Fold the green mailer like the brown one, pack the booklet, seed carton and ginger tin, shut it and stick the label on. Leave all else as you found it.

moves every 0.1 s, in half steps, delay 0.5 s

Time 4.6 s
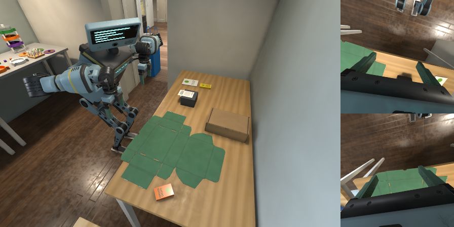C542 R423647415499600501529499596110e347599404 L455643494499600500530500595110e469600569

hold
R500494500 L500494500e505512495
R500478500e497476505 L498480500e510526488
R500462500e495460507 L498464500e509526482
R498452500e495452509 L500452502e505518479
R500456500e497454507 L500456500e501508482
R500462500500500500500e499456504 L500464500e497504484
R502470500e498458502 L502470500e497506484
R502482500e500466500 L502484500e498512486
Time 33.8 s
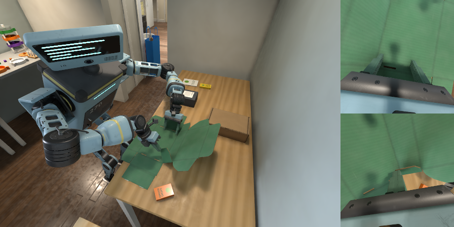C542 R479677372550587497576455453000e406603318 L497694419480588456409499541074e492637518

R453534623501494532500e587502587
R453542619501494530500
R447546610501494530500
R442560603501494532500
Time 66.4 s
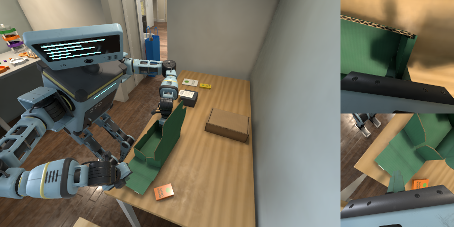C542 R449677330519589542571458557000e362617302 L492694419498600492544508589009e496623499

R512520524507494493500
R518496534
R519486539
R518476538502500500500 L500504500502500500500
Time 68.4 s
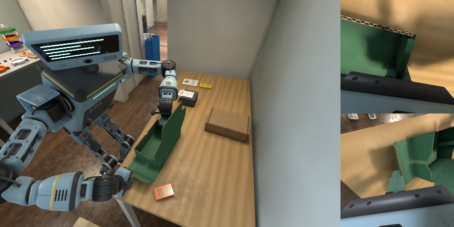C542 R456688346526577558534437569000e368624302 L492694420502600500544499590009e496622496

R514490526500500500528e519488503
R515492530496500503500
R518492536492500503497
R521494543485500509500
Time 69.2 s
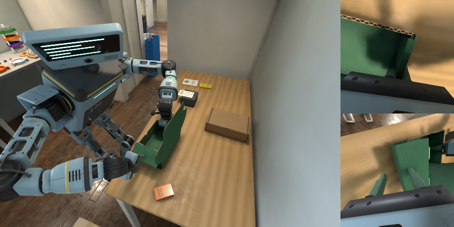C542 R462678357525579555535439571056e376619303 L492694420502600500544499590009e495622495

R503506506491500506500e522486511
hold
hold
R502504498500500500500
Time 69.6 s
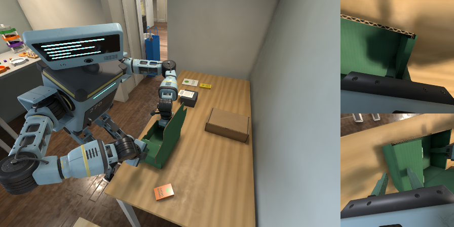C542 R466678366517590539540457581052e390611308 L492694420502600500544499590009e496622495

R502506500494500503500
R505514507481500509500
R508522513468500515496
R505528507464500518500
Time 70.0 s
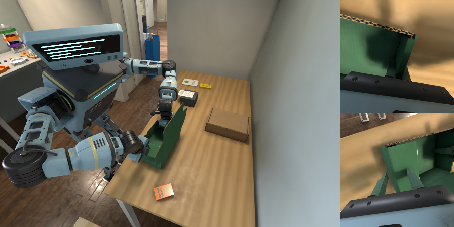C542 R466678367515592536541461583052e393609310 L492694420502600500544499590009e496622495

R502532500466500518494
R499540494470500515500
R499550494476500512497
R497552492487500506500
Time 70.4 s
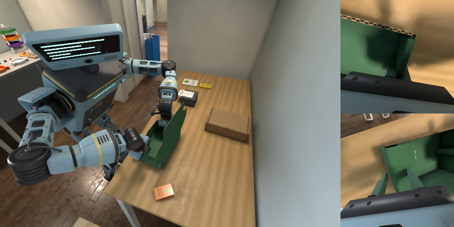C542 R467681369509597521543477588048e400607314 L492694420502600500544499590009e496622495

R497546492496500503493
R496526488500500500494
R496510487502500500467
R496498487
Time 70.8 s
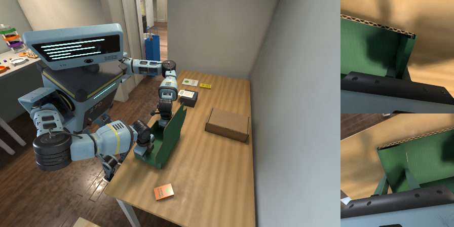C542 R467689368499600500544500590040e411605322 L492694420502600500544499590009e496622495

R496494488
R499492496
R502492500
R502492500
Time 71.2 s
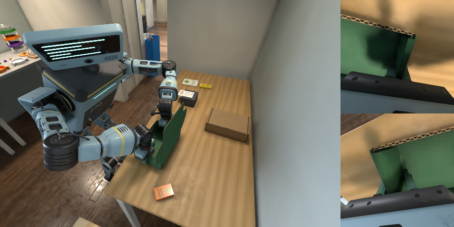C542 R466694366498600500543500590027e412608321 L492694419502600499544500590009e496622495

R502496502
R502504502e498500498
R502512502e497504496
R502516502504500497500e500506498
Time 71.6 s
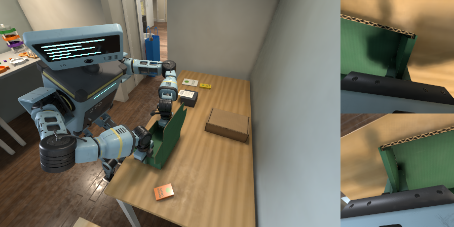C542 R465693364497600499543502590009e411607321 L492694419501600499544500590009e496622495

R502518502
R502522502
R502530500
R502536500
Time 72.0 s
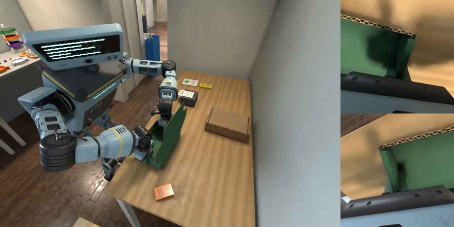C542 R465694364498600500543501590009e411607321 L492694419502600499544500590009e496622495

R502542500
hold
hold
R500540502
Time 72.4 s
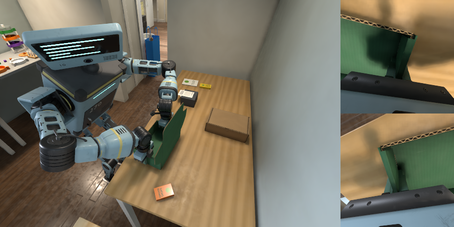C542 R465694364498600500543501590009e411607321 L492694419502600499544500590009e495622495

hold
hold
R502522500502500502510
R502506500502500502504
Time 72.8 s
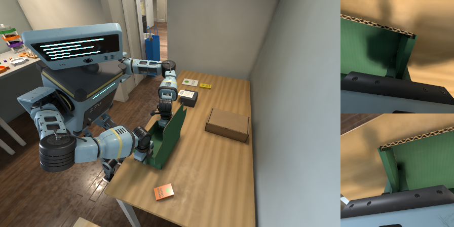C542 R465694364499600499543501590009e411608321 L492694419502600499544500590009e495622495

R502502500
hold
hold
R500498498
R500492498
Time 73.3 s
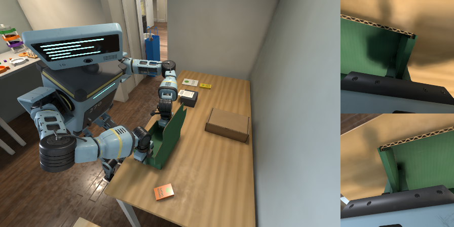C542 R465695364498600500543501590018e411608321 L492694419502600499544500590009e496622495

R500486498
R500488498
hold
hold
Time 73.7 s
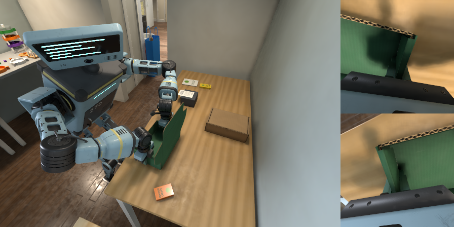C542 R465694364498600501543500590013e411608321 L492694419502600499544500590009e496622495

hold
R502500498500500500494
R502498498
hold
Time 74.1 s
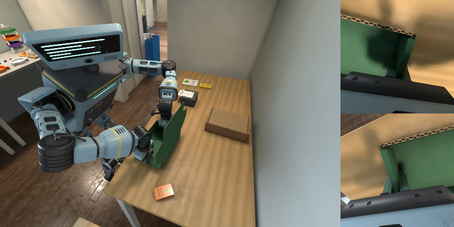C542 R465692364498600501543500590013e410607320 L492694419501600499544500590009e496622495

R502498500
R502504502
R502510502
R502512502
R502514502
R502520502
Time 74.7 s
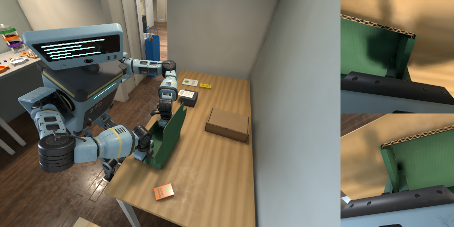C542 R465692364498600499543502590009e410607321 L492694419501600499544500590009e496622495

R502526502
R502532502
R500534502
hold
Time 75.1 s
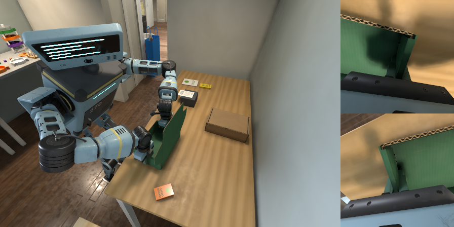C542 R465693364498600500543501590009e410607321 L492694419502600499544500590009e496622495

hold
R501526504
hold
hold
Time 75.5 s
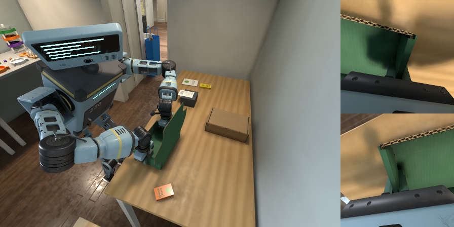C542 R465694364499600500543501590010e410608321 L492694419502600499544500590009e496622495

R500512502502500502506
R504500497500500498500
R515492491486500478500e491476497
R526484486472500456500e492464501
R528480485467498447500
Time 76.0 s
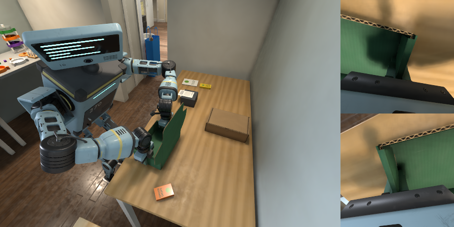C542 R465695364499600500543501590009e411608321 L492694419502600499544500590009e496622495

R526480486469498448494
R521486490480498467500
R509496494
R503500495495500497497
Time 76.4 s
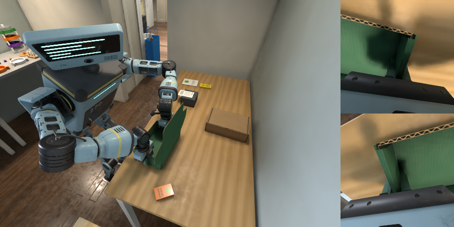C542 R469693362520597486543504590015e410604321 L492694419501600499544500590009e496622495

R503502495
R501508496496502501500
R501514496
R502518498
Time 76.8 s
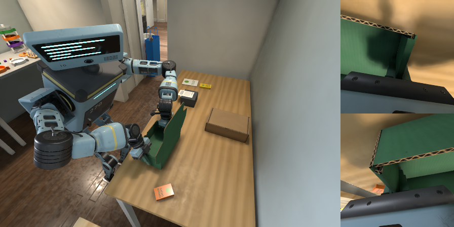C542 R472690361539589477543504590010e409603321 L492694419501600499544500590009e496622495

R502520498
R502524498
R502530498
R502536498
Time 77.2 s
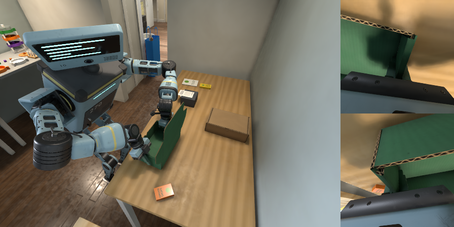C542 R472691360540589478542503591010e409603320 L492694419502600500544500590009e496622495

R500540498
hold
hold
R502536498
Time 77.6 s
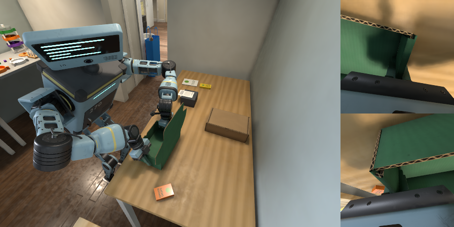C542 R472692360541589478543503590010e409604320 L492694419502600499544500590009e496622495

hold
hold
R502518498494500503520 L498506502500502500521
R501506496 L498502502
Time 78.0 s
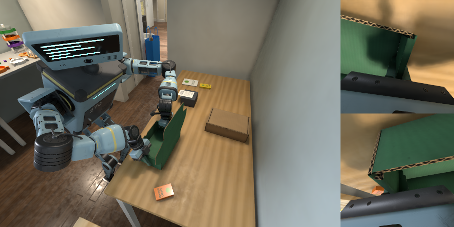C542 R472693360540589478543503590010e409605320 L492694419502600499544500590009e496623495

R503502495494502501500
R504496497 L502490500
R502468500e499472506 L502456498
R502430502 L502420500
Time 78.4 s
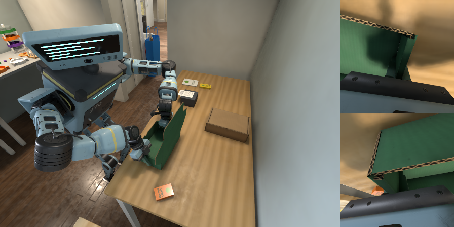C542 R472693361539589478543503590014e409605320 L492694419502600500544500590012e496623495

R500410502 L500402500
R494414499502502500540 L499406508500498500540
R479432485508516499540 L512422537500484500540e497454541
R465456473516530499540 L524448569500466502540
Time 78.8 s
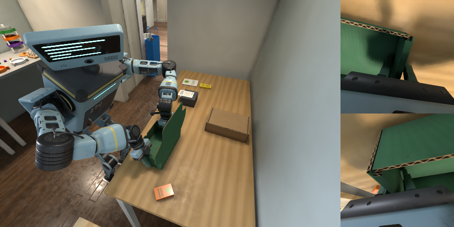C542 R472690360539589476543505590030e409602321 L492691419502600500544500590030e496620496

R461476472522542498529e451494474 L527474579500448502540
R466486475526548498500e458498479 L524492573498434502540
R467496475526550500500 L524500571498430502529
R467498475524550500500 L526502573500430502500
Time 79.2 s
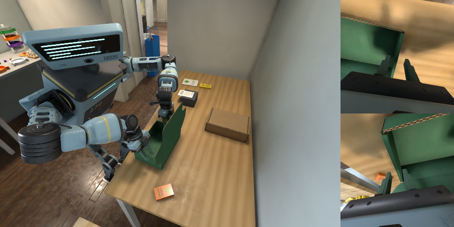C542 R470672359538589476548503588045e402593319 L493671423502600499540500592053e495610500

R466500475522552500500 L526502573500428502500
R466502475522552500500 L526500573500428500500
R466502475521550503500 L526500573500430500500e476498563
R465500473521550503500e464504488 L526502571498430502500e473498559
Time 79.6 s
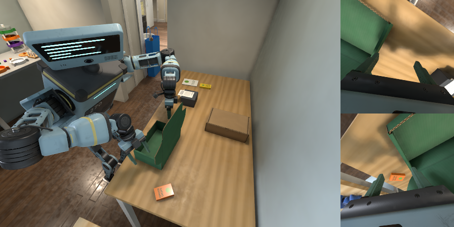C542 R463668353532593480574488566074e392592313 L499667439501600499496501600110e493609516

R465500473519552503500 L526500573498430502500
R465500473519552503500 L526500573500430500500
R467502473517552505500e463524484 L526502573500430500500
R469500471515554506500e467532485 L526500573500428500500
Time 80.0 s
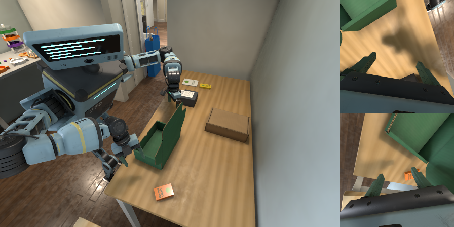C542 R454668347524596485595481526074e383596309 L505667456501600500440501580110e489609530

R471498470515554506500e468522489 L528500572500430502500
R470496468513554506500e462510490 L527500575500430502500
R470492466513554506500e467504495 L527500575500430500500
R470492468511554508500 L527500575500430500500
